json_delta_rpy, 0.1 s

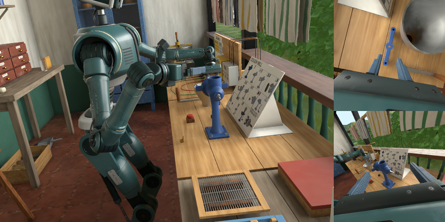R 380 -324 356, 60 79 -14, 80 -60 1, 110. L 497 441 85, 6 -42 -90, -99 -14 0, 40. Base. Camera 418 -1310 560, -11 94 -33, 99 8 -11

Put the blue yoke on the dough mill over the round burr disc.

{"left": {"position": {"x": 1.4, "y": -1.5, "z": -5.9}}}
